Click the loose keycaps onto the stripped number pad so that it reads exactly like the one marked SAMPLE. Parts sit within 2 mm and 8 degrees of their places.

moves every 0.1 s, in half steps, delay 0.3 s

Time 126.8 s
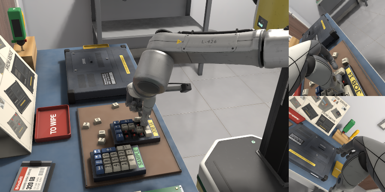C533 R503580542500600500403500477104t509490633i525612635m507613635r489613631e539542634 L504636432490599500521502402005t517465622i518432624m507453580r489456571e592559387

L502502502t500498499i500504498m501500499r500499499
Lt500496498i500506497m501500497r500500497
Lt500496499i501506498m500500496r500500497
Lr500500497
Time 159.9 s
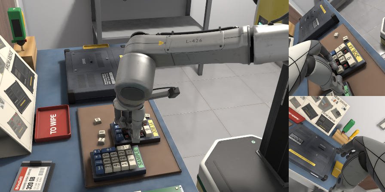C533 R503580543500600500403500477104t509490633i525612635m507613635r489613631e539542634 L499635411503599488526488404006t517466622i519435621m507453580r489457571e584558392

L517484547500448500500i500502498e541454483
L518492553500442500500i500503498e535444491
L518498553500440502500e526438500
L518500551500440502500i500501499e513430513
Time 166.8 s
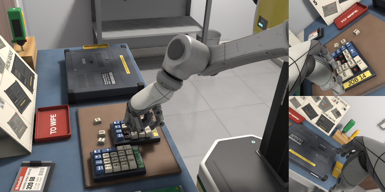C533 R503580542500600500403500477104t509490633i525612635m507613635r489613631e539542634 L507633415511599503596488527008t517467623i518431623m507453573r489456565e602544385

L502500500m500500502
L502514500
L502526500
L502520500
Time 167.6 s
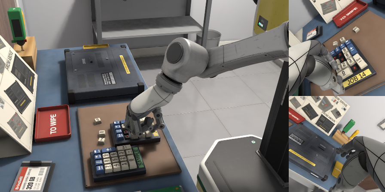C533 R503580542500600500403500477104t509490633i525612635m507613635r489613631e539542634 L507635415512599503596488527007t517467623i519434621m507454580r489457571e601545385

L504496506497500512500i499496505
L497484510494500523500i499495505
L472478524495496516500e480506507
L445478538498492506500i500500499e442494530
L421484550498490502500i500502498e413500548
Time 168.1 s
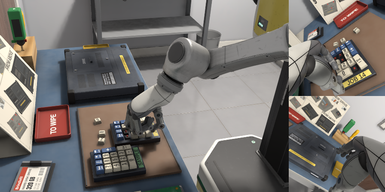C533 R503580542500600500403500477104t509490633i525612635m507613635r489613631e539542634 L507634415507600502596492527007t517467623i518434623m507454580r489457571e602546384

L412492554498490500500i500502498e406506557
L410496556500490500500e404510565
L412498554500490502500e411514568
L425500547500490502500
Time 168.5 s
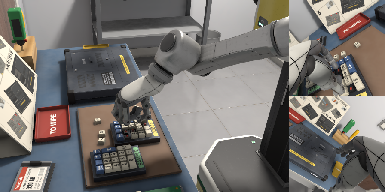C533 R503580542500600500403500478104t509490633i525612635m507613635r489613631e539542634 L496631422500600500595500532008t517467623i518431625m507453580r489457571e593546389

L442500536498492502500
L471500520
L492500507
hold
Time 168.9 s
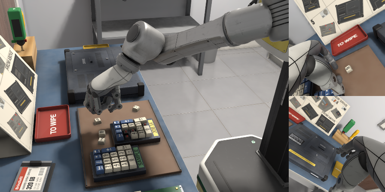C533 R503580542500600500403500477104t509490633i525612635m507613635r489613631e539542634 L477631433501600501592499539008t517467623i518432624m507453580r489457571e575548402

hold
hold
hold
hold
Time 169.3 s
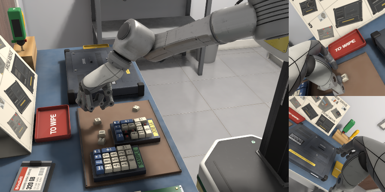C533 R503580542500600500403500477104t509490633i525612635m507613635r489613631e539542634 L473631436500600500591500541008t517467623i518432624m507453580r489457571e571550405

L502498498
hold
hold
hold
L502516500
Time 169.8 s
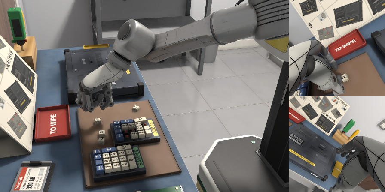C533 R503580542500600500403500477104t509490633i525612635m507613635r489613631e539542634 L473631435500600500591500541008t517467623i518432624m507453580r489457571e571550405

L502534500
L502540500
L502534500
L504520500e490514507
L504512500t500497500i500503500
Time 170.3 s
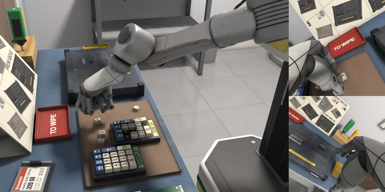C533 R503580542500600500403500477104t509490633i525612635m507613635r489613631e539542634 L473635435500600500591500541008t517467623i518432624m507453580r489457571e571552405

L502504500t501494500i501506500
L502502500
Lt501494499i501506499
Lt500497498i500503498
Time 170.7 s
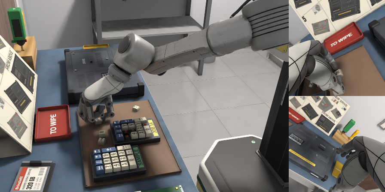C533 R503580542500600500403500477104t509490633i525612635m507613635r489613631e539542634 L473640435500600500591500541007t517467623i518432624m507453580r489457571e570555405

Lt501494497i501506496m500500498r500500498
Lt501492497i501507496m500500496r500500497
Lt501492498r500500497
Lt501492498m500500497r500500497
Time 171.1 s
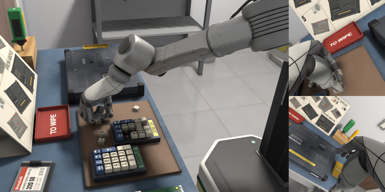C533 R503580542500600500403500477104t509490633i525612635m507613635r489613631e539542634 L473641435500600500591500541002t517463623i519435625m507453580r489457571e570556405

Lt501492498m500500497r500500497
L502490500
L504480500t501493497m500500497r500499497
L506464498500508500500
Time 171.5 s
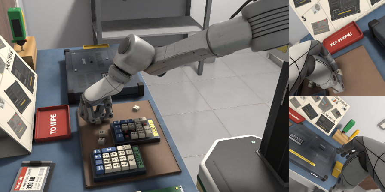C533 R503580542500600500403500477104t509490633i525612635m507613635r489613631e539542634 L473641435500600500591500541002t517463623i519436624m507453576r489457567e570556405

L512456495500518500500m500500497r500499497
L523460488500538500500e534470474
L533472480502556500500t501492498m500499497r500499498e544474465
L537486477502564500500e542480467
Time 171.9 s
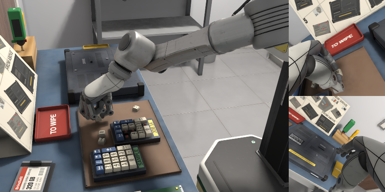C533 R503580542500600500403500477104t509490633i525612635m507613635r489613631e539542634 L473637435500600500592500538002t517463623i519436624m507453572r489456564e571553404

L537494477502566500500
L535498480502562500500t501492497m500499499r500499499
L533500480500558500500
L531498482500558500500e515516483
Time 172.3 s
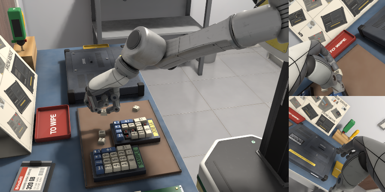C533 R503580542500600500403500477104t509490633i525612635m507613635r489613631e539542634 L479631432500600500600500503003t517463623i519436624m507452569r489455561e580547397

L531498482500560498500e516550473
L535500480500562498500
L537498481502564498500
L539498481502566498500
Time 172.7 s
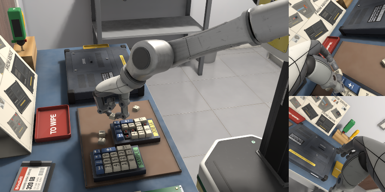C533 R503580542500600500403500477104t509490633i525612635m507613635r489613631e539542634 L485631427499600499591500459003t517463623i519436624m507451568r489454560e586545393

L537498481502568498500
L533504484502562498500e481536509
L527512488502550498500
L519512491502534498500
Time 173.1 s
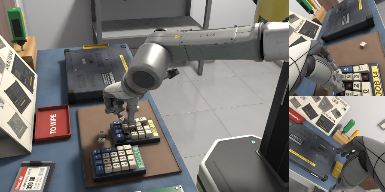C533 R503580542500600500403500477104t509490633i525612635m507613635r489613631e539542634 L493631423499600499562500422003t517463623i519436624m507451568r489454560e590556388

L510506497500516498500
hold
L504498502500500498500
hold
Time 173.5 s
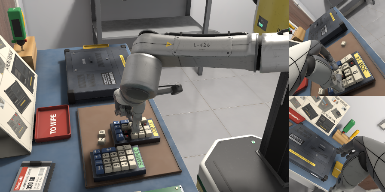C533 R503580542500600500403500477104t509490633i525612635m507613635r489613631e539542634 L498633419499600500530501405003t517463623i519436624m507451568r489454560e587562389

L502500500
L500500498
L502502498
L502504500
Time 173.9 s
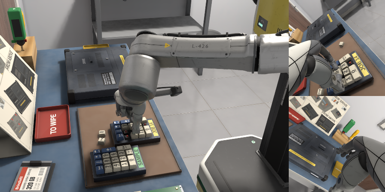C533 R503580542500600500403500477104t509490633i525612635m507613635r489613631e539542634 L498633419500600500528500404003t517463623i519436624m507451568r489454560e587563389

L502506502t500496499i500503499
Lt500499500i500501500
L502500502t500501500i500499500
hold
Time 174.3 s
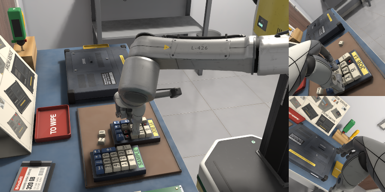C533 R503580542500600500403500477104t509490633i525612635m507613635r489613631e539542634 L498634419500600500528500404003t517463623i519436624m507451568r489454560e587563389

Lt500501500i500498500
L502500502500502500500t500502500i500498500
L502494500498502500500t499503500i499496500
L502488500494500498500t499504500
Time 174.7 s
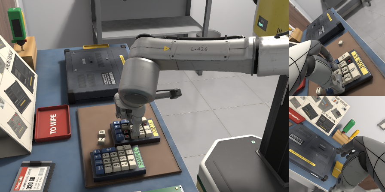C533 R503580542500600500403500477104t509490633i525612635m507613635r489613631e539542634 L498634419500600500528500404004t517464623i519435624m507451568r489454560e587564389

L500486496488500497500m500501502r500501502
L499490486482500495500t500501500i500501500m500501506r500502505
L501494484482500495500t500499500i500501500m500502508r500501506
L501496492m500501508r500501506
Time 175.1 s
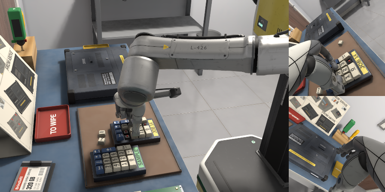C533 R503580542500600500403500477104t509490633i525612635m507613635r489613631e539542634 L498634419500600499527498404009t517467623i518432624m507451568r489454560e586563390

Lm500500506r500501506
Lm500500502
Lm500499502
hold
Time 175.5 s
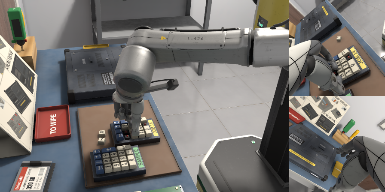C533 R503580542500600500403500477104t509490633i525612635m507613635r489613631e539542634 L498633415503599488527488405008t517467623i518432624m507454576r489455567e585560391

hold
L502498504
hold
Lm500500501
hold
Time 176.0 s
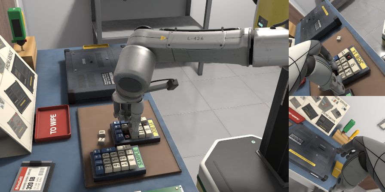C533 R503580542500600500403500477104t509490633i525612635m507613635r489613631e539542634 L498632415503599488527488405008t517467623i518432624m507453579r489456571e585560391

hold
L502512500
L502526500
L502522500
hold
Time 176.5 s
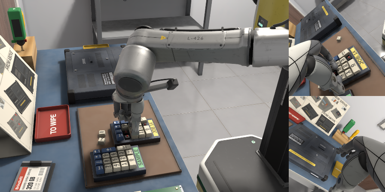C533 R503580542500600500403500477104t509490633i525612635m507613635r489613631e539542634 L498633416503599488527488405008t517467623i518432624m507453580r489456571e585560391

Li499497503
Li499496504
L506508496500500500500
L504496494512496503500t500499499i499495505e504506496
L499482492523490506500
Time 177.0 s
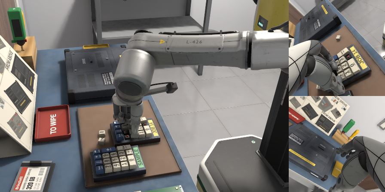C533 R503580543500600500403500477104t509490633i525612635m507613635r489613631e539542634 L498635416503599488527488405007t517467623i519435621m507453580r489456571e584562391

L483476491517476507500i499495504
L470478496506460504500i500500499
L458484499502446500500i500502498e494482506
L452492497500438500500e493478509
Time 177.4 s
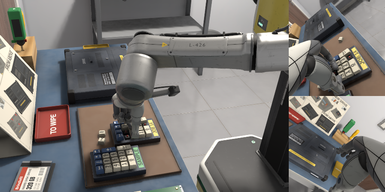C533 R503580542500600500403500477104t509490633i525612635m507613635r489613631e539542634 L497633416501600497531497405008t517466622i518431625m507453580r489456571e586563390

L450496496498436502500e489476511
L450498496498436502500i500501499e483470517
L458500497500444502500e479468521
L468500498500458504500e481476519
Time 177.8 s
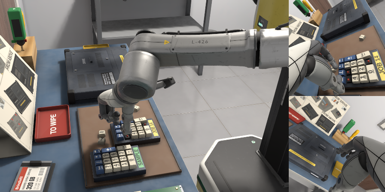C533 R503580542500600500403500477104t509490633i525612635m507613635r489613631e539542634 L488631415501600500563500422007t517466622i518431624m507453580r489456571e586559390

L484500499498476504500
hold
L502498500
hold
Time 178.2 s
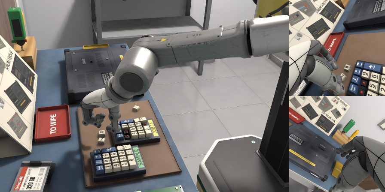C533 R503580542500600500403500477104t509490633i525612635m507613635r489613631e539542634 L479631414501600501588500453007t517466622i518432624m507453580r489456571e583553393

hold
hold
L502508500495498490500
L500516500491496483500
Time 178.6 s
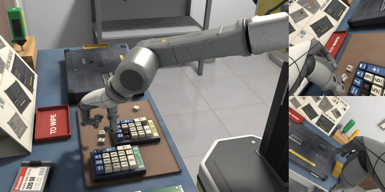C533 R503580542500600500403500477104t509490633i525612635m507613635r489613631e539542634 L478631413500600500590501457007t517466622i518432623m507453580r489456571e583552394

L498522504491496481500
L498524504491498483500
L500524504491500481500
L500522502491500483500
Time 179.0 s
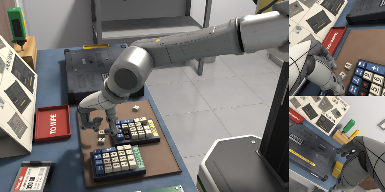C533 R503580542500600500403500477104t509490633i525612635m507613635r489613631e539542634 L478634413508600497591491459007t517466622i518432623m507453580r489456571e580552396

L500518502493500490500
L502514502
L502506500
L502500500500500500500
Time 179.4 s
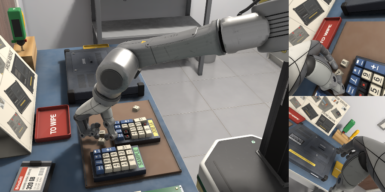C533 R503580542500600500403500477104t509490633i525612635m507613635r489613631e539542634 L478639413521597491589477460007t517466622i518432623m507453580r489456571e573555402

hold
Li500501501
Lt500496501i500504501
hold
L504500500t501496500i501505500
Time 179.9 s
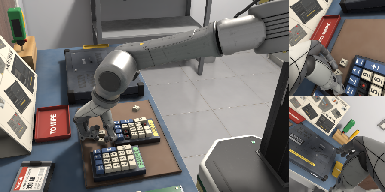C533 R503580542500600500403500477104t509490633i525612635m507613635r489613631e539542634 L478641413521597490589477460007t517466622i518432623m507453580r489456571e572556403

Lt500498499i500502499
Lt500496498i501505497m500500498r500500499
Lt500493498i501507497m500500496r500500497
Lt500493498i501506497
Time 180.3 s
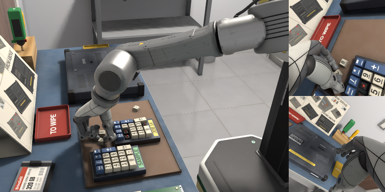C533 R503580542500600500403500477104t509490633i525612635m507613635r489613631e539542634 L478641413521597490589477460003t517464623i518435624m507453580r489456571e572556403

Lt501493498m500500497r500500497
Lt501493498m500500497r500500497
Lt501493498m500500497r500500497
Lt501493498i501506498m500500497r500500497
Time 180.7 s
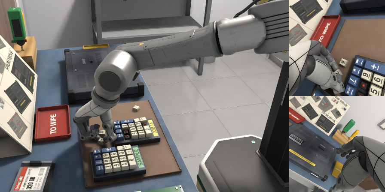C533 R503580542500600500403500477104t509490633i525612635m507613635r489613631e539542634 L478641413521597490589477460003t517464622i519436624m507453577r489456568e572556403

L502490500t501493498m500500497r500499497
L504480500502500504500
L508464497510492525500t501493498m500500497r500499497e542474465
L514454495515482543500e570454447
